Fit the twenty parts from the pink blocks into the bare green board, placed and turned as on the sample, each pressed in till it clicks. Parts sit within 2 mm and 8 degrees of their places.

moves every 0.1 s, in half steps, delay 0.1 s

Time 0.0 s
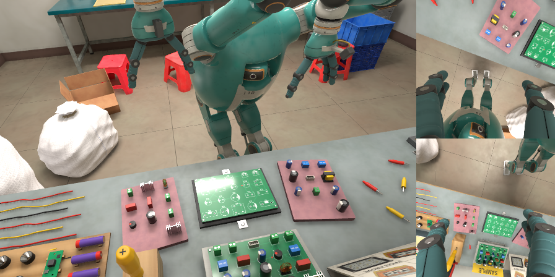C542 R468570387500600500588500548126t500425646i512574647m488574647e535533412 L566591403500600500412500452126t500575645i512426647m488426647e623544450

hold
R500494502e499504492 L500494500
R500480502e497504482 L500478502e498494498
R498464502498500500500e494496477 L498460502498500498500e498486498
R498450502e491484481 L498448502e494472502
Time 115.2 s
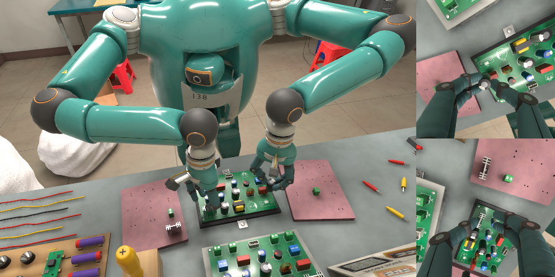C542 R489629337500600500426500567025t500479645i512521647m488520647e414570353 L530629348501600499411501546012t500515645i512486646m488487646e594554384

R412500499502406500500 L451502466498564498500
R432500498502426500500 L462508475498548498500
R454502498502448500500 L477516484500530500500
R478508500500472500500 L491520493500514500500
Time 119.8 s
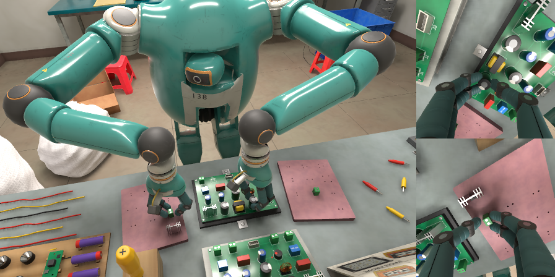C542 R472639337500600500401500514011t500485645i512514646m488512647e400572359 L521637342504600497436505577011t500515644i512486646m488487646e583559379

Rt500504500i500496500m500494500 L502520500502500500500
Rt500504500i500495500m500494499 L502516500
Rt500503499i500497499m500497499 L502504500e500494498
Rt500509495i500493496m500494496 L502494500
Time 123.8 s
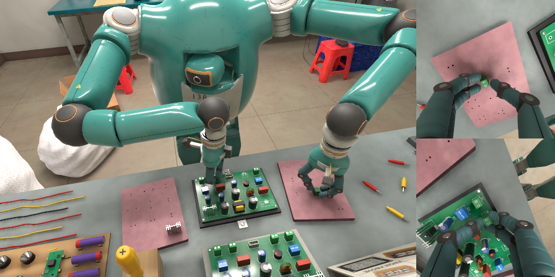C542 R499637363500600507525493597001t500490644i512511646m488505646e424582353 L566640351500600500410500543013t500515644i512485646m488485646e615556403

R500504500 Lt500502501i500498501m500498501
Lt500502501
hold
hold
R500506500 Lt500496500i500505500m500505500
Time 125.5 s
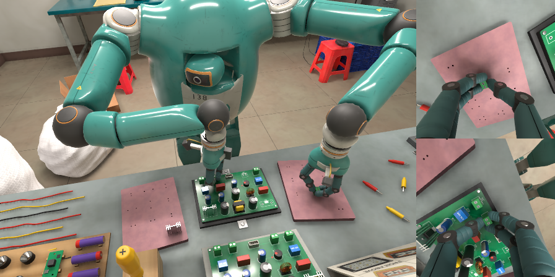C542 R499638363500600507525493597001t500490644i512512646m488505646e424582353 L566640351500600500410500543002t500511645i512495645m488489647e615556403

R500496500t500504499i500496499m500499500 L500492500m500514494
R500500500t500499500i500501500m500501500 L498480502t500488495
Rt500498500i500502500m500502500 L492470505500506500500
R500502502t500497499i500503499m500503499 L483466507500514500500
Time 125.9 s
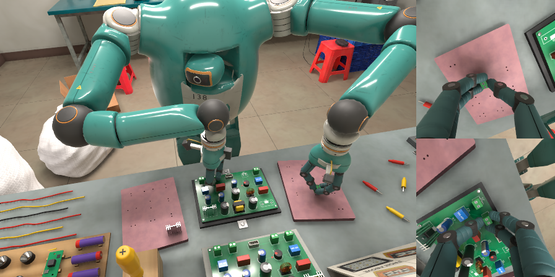C542 R499638363500600507525493597005t500489645i512514646m488506646e424582354 L565636352500600500411500545001t500511645i512495645m488489647e615554403

Rt500496500i500503500m500504500 L467470511498528500500t500487494m500515493
R498500500t500497500i500503500m500504500 L453480516498542500500
R500490500i500501500m500505500 L440492523498552498500i500507497
R500478500t500498500i500499500m500506500 L432496525498558498500t500486494m500516493
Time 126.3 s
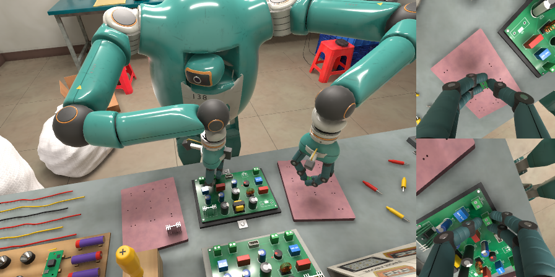C542 R499637363500600507525493597012t500485645i512517646m488511646e424582353 L556631355500600498428502569001t500511645i512495645m488489647e613552401

R496470496500498498500t500498501i500499501m500505501 L430498526498560498500e470496469
R491466485500494498500t500498501i500500501m500504501 L430500526498560498500t500486493e467496467
R473470458498482500500 L430502526498560498500m500517492e465500467
R454480430498470500500 L430502526498560498500t500485493
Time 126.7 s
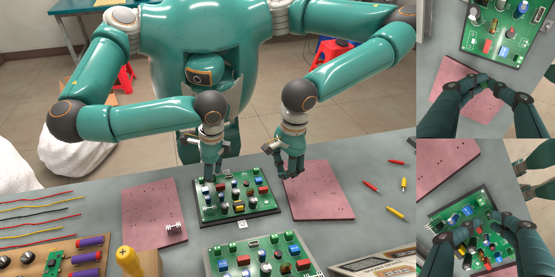C542 R496631359500600506518494598016t500483645i512516647m488516646e421577353 L540631361501600496466504594001t500510645i512496645m488489647e605552393

R441488411496462498500 L430500526498560498500
R436498402496458498500 L430500526498560498500
R434500400496458498500 L438500523498554498500
R438500405494458498500 L448504520498546496500
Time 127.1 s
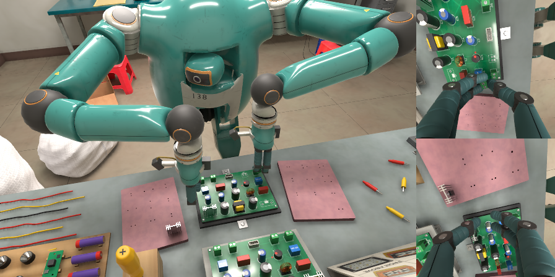C542 R483629338500600503488497599016t500483645i512516647m488516647e410572355 L525631367501600494511506599001t500510645i512496645m488489647e596553386

R450500426494466500500 L463512513498532498500
R466502451496478500500 L477520508500520500500
R484508475498488500500 L490522503
R497512492 L498520502500502500500m500518491
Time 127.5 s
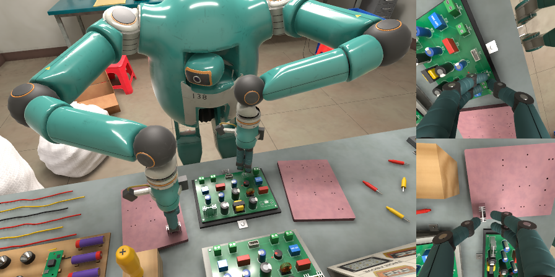C542 R475630325500600501470499595016t500483645i512516647m488516647e406570356 L519635369501600493528506596001t500510645i512496645m488489647e590555383

R500508500
L500504500
hold
Li500506498
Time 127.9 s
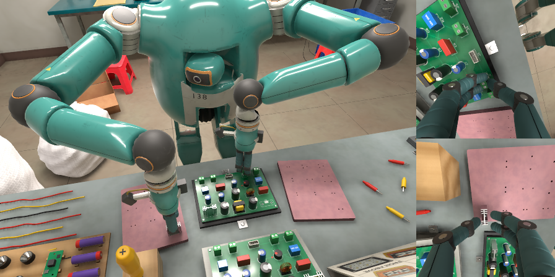C542 R475631325500600500470500595016t500483645i512516647m488516647e406571356 L519636369501600493528507596001t500510645i512496645m488489647e590556382

R502504500i500499500m500499500
R502512500 L498502500500498500500
R500520502 L498506500500496500500
R500520500 L498506500
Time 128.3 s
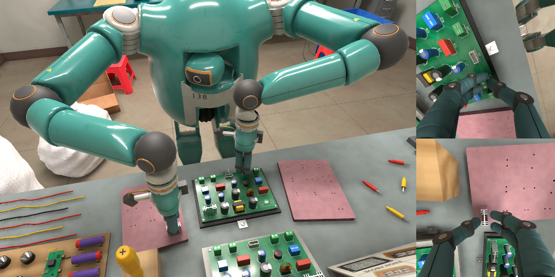C542 R475633326500600501470500595016t500483645i512516647m488516646e406572356 L519637369501600493527507596001t500510645i512495646m488489647e590557382

R500516500 L498504500
R500510500 L500504500
R500506500 L500504500
L500504500
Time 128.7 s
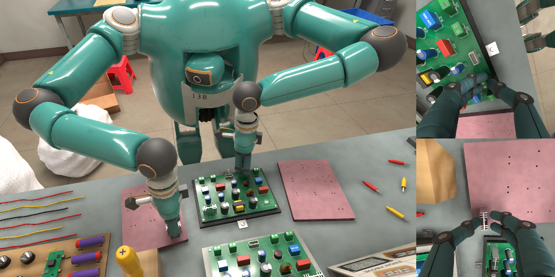C542 R475636325500600500470500595016t500483645i512516647m488515646e406573356 L519638369501600493526507596001t500510645i512495646m488489647e590558382

L500504500
Li500505498m500519491
hold
L500500500
hold
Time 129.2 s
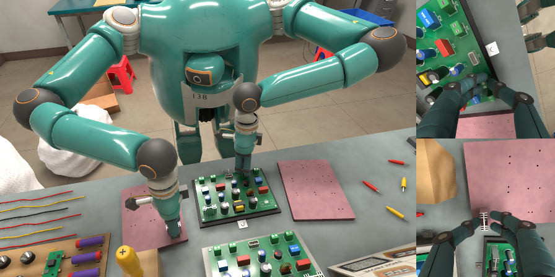C542 R475636326500600500470500595016t500483645i512516647m488515646e406573356 L519638369501600493526507596001t500510645i512495646m488489647e590558382

Rt500504500i500495500m500496500 L500502500
Rt500505500m500495500 L500506500
Rt500505500i500494500m500495500 L500510500
Rt500505500i500494500m500495500 L500516500
Rt500505500i500494500m500495500 L500520500
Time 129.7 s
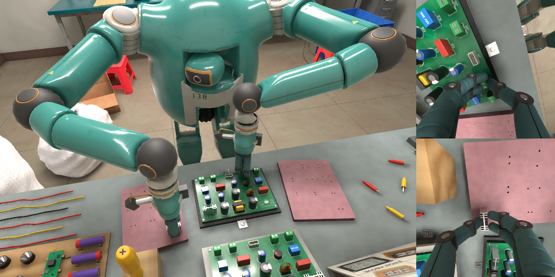C542 R475636326500600500470500595006t500487646i512510647m488511647e406573356 L519639369501600493527507596000t500510645i512496646m488490646e589558382

Rt500501499i500498499m500499499
Rt500507497i500494497m500495498 Li500509495m500514494
Rt500514493i500490494m500490495 L500504500
Rt500518491i500487494m500487494 L500492500
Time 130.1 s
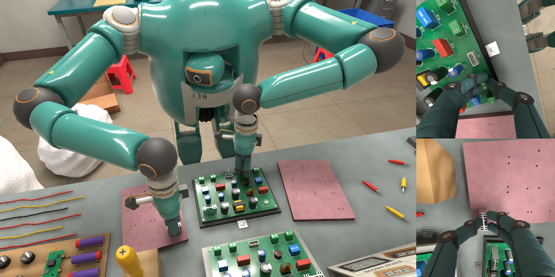C542 R475636326500600501470500595004t500488646i512508647m488510647e406573356 L519639369501600492526507596000t500510645i512496645m488489646e589558382

L500492500
L500494500500500500500
Rt500516492
hold
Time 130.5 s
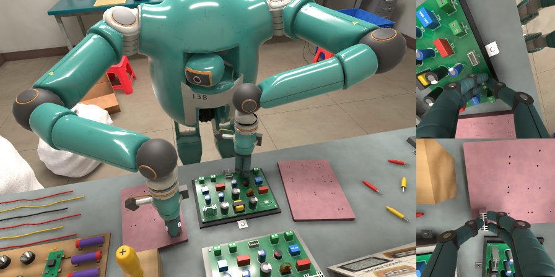C542 R475636326500600501470500595002t500490645i512508646m488509646e406573356 L519639369501600493526506596000t500510645i512496645m488489647e589558382

R500498500 Lt500489495i500506497m500512496
R500490500 L500498498t500496498i500502499m500504499
R502478500 L500500500t500501500i500499500m500499500
R510466503 L500502500t500502500i500498500m500498500
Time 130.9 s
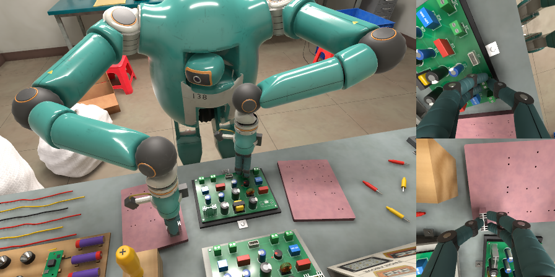C542 R476633325500600500470500595002t500490645i512508646m488509646e406572356 L519639369501600493526507596003t500512645i512496645m488488647e589558382

R520460506500502500500 Lt500503500i500496500m500496500e498494498
R537456513 Lt500503500i500495500m500496500
R555458518502502500500 L502498500t500505500i500489501m500495500
R570466522502504500500 L502490500m500498499
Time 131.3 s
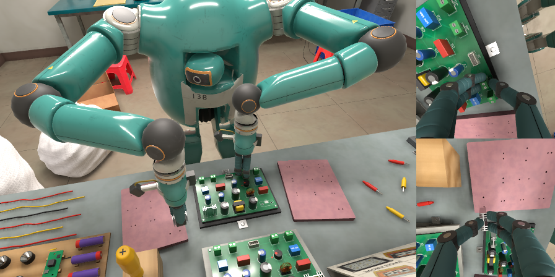C542 R483624328500600501471500596002t500490645i512508646m488509646e412569353 L519639369501600493526506596012t500515645i512490645m488484647e589557382

R582480525502504500500 L502478500t500502500
R586490525502504500500 L516466503502500500500
R584496527502504500500 L536458505
R584500527502504500500 L570452508502500500500
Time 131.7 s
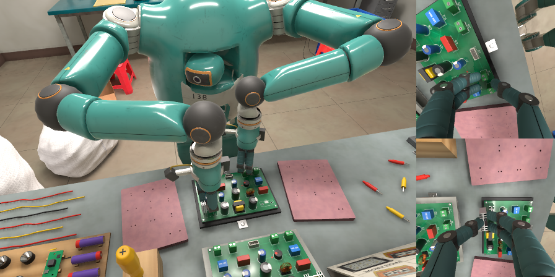C542 R501621334500600502474498597002t500490645i512508646m488509646e428568350 L523632369501600494526506596017t500518645i512484646m488483646e594553384

R586500527502504500500 L598452510504500500500
R586498527500504500500 L613464511506500500500
R584500527500504498500 L617476512
R580502527502504498500 L617484512504500500500e574476596
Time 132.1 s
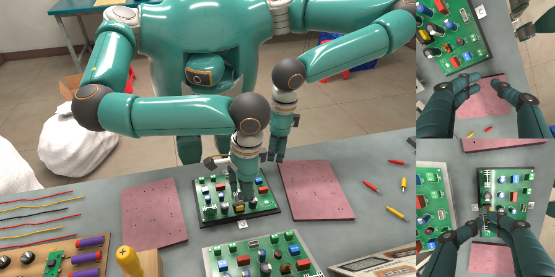C542 R520621341500600504477496597002t500490645i512508646m488509646e445569350 L547623371501600496526504596017t500518645i512484646m488483646e613546402

R574506524 L615492511504500500500e560476595
R561514519500502500500 L613498511504500500500
R545524514500502500500 L605500511504500500500
R526530506 L578500506504500500500
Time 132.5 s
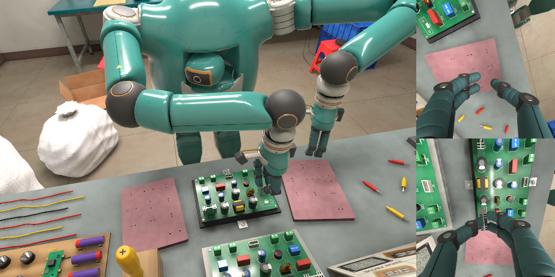C542 R534624345500600505479495598002t500490645i512508646m488509646e459570353 L572622374500600499527501596017t500518645i512484646m488483646e625542423

R508536503 L548500504
R500532500 L522500502
R500522500
R500512500
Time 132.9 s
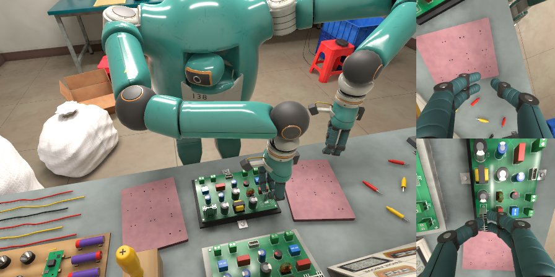C542 R535631346500600505479495598002t500490645i512508646m488509646e460573354 L578622374500600500527500596017t500518645i512484646m488483646e627541428

hold
hold
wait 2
R500504502500504500500
R500510502500508502500
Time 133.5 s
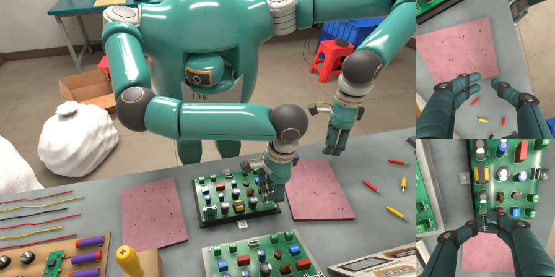C542 R535631346500600505479495598002t500490645i512508646m488509646e460573354 L578622374500600500527500596017t500518645i512484646m488483646e627541428

R500510502
R500508500
R500508500
R500506500
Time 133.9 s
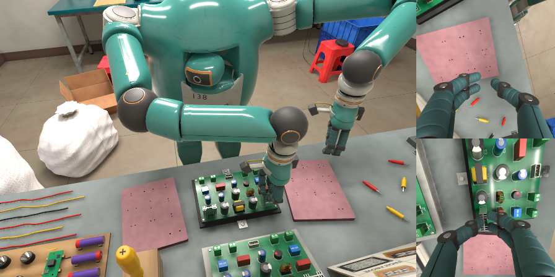C542 R535633346499600505483495598002t500490645i512508646m488509646e461574355 L578622374500600500527500596017t500518645i512484646m488483646e627541428

R500504502
R500504502
hold
hold
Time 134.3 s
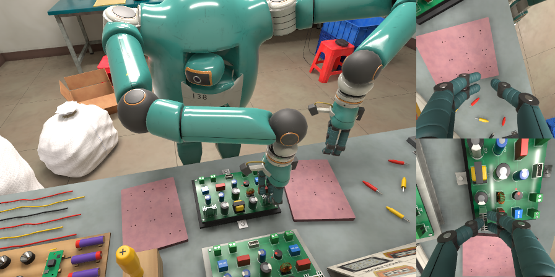C542 R535634346499600505482495598002t500490645i512508646m488509646e461575355 L578622374500600500527500596017t500518645i512484646m488483646e627541427

hold
R500506500
R500512500
R500514500
R500518500
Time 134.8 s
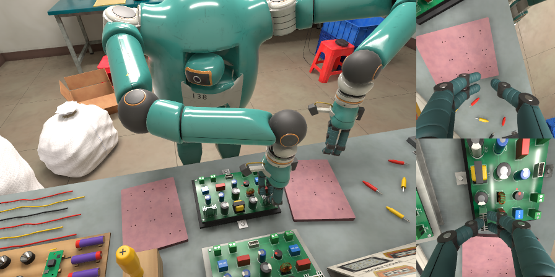C542 R535635346500600505482495598002t500490645i512508646m488509646e461575355 L578622375500600500527500596017t500518645i512484646m488483646e626541427

R500520500
R498516500
R500504500
R500494500
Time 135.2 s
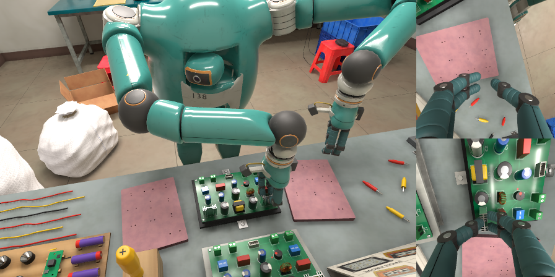C542 R535635346500600505482495598002t500490644i512508646m488509646e461575355 L578623375500600500527500596017t500518645i512484646m488483646e627542427

R500492500
hold
hold
hold
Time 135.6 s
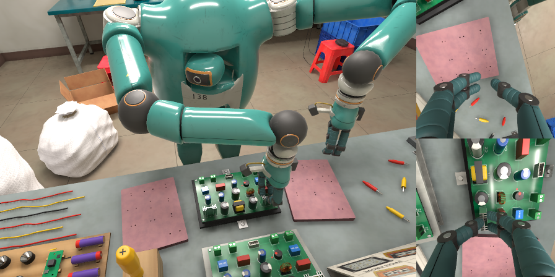C542 R535635346499600505482495598002t500490645i512508647m488509646e461575355 L578622374500600500527500596017t500518645i512484646m488483646e627541428

R500498500t500512494i500490495m500491496
R500500500t500504499i500497499m500497499
Rt500499500i500501500m500501500
Rt500498500i500502500m500502500
Rt500497500i500503500m500503500
R500500500t500497500i500503500m500503500
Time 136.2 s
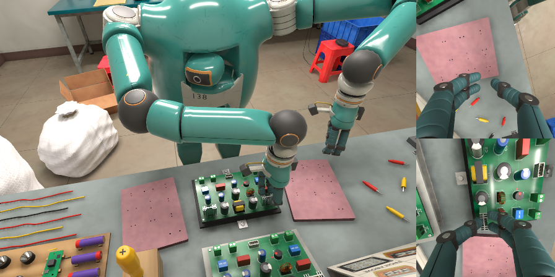C542 R535635346499600505482495598007t500487645i512511647m488512646e461575355 L578622374500600500527500596017t500518645i512484646m488483646e626541428

R500490500t500497500i500503500
R498478500i500504500m500502500
R484466497
R465458491498500500500t500499500m500501500
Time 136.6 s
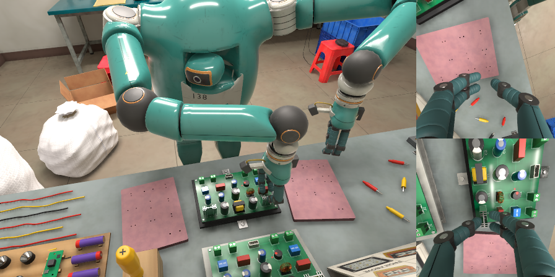C542 R534630346499600505482495598013t500484645i512515647m488514646e459573354 L578622374500600500527500596017t500518645i512484646m488483646e627541428

R437454483m500501500
R412456477
R396466473498500500500
R392478473
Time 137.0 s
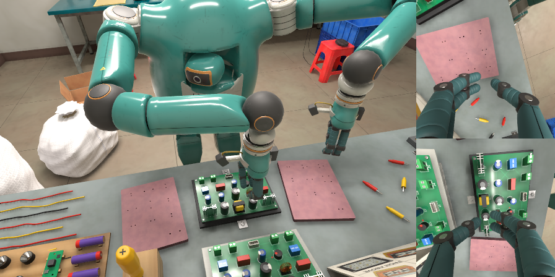C542 R516621340500600502482498598015t500484645i512516647m488515646e441568350 L578622374500600500527500596017t500518645i512484646m488483646e627541428

R392488473
R392494473500500502500
R396498473498500502500
R404500476498500500500
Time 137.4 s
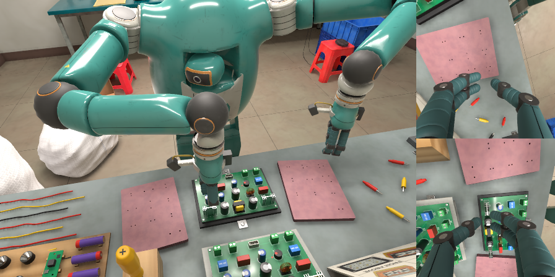C542 R492619334500600501482499598015t500484645i512516647m488515646e419567351 L578622374500600500527500596017t500518645i512484646m488483646e627541428

R427500482
R455500488
R480500494
hold
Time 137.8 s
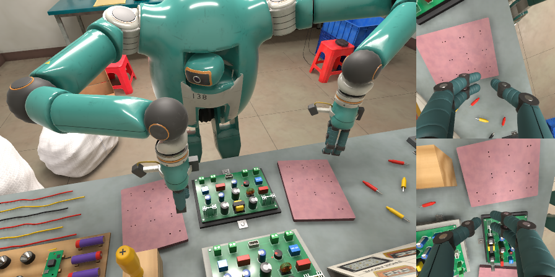C542 R481619331500600500482500598015t500484645i512516647m488515646e409566354 L578622374500600500527500596017t500518645i512484646m488483646e627541428

hold
hold
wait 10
R498500500
hold
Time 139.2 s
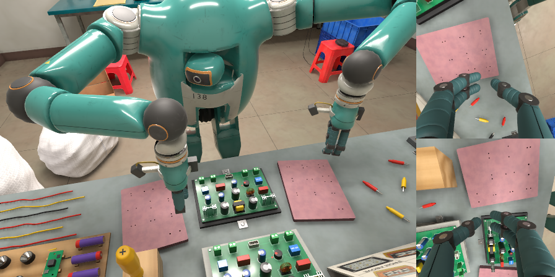C542 R481619331500600500482500598015t500484645i512516647m488515646e409566354 L578622374500600500527500596017t500518645i512484646m488483646e627541427

done
